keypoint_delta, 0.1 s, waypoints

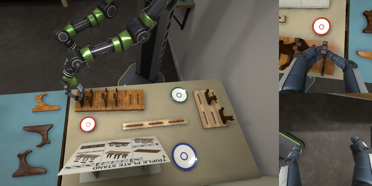R -410 880 656, -18 94 -28, -96 -23 -17, 126, tips 0 -75 146, 12 74 147, -12 74 147. L -326 790 371, 14 88 -45, -99 10 -10, 3, tips 0 8 143, 12 -12 147, -12 -12 147. Base. Camera 1759, 3 89 46, 100 -4 0

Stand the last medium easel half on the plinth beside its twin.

R500500499 L502500499496500502504500502t500502500i500498500m500498500 B500500501
